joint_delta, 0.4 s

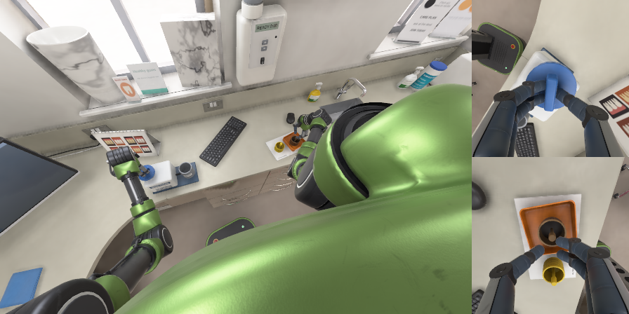R joints 56 24 65 35 -68 117, 449 -664 111, 1 0 -100, -100 1 -1, 18, tips 0 -18 146, 12 17 147, -12 17 147. L joints 2 12 96 -13 -73 -159, 592 255 188, -5 -1 -100, 92 38 -5, 11, tips 0 14 145, 12 -13 146, -12 -13 146. Torso joints 833. Base. Head -27 62. Camera 92 -32 949, 41 -21 -89, -45 -89 0

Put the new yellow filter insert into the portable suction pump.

R436389695484421542501t500500500i500500500m500501500 L500500500500500500489t500487495i500511496m500512495 B500500500
